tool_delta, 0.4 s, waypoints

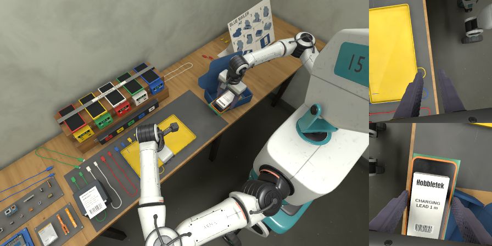R 201 885 675, -5 100 6, -66 -8 75, 82. L -85 830 344, 12 99 12, 67 1 -74, 29. Base. Camera 1049, -1 85 52, 100 1 0

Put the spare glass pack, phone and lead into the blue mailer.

R497500498500500500497 L501499500500500500500 B536497388
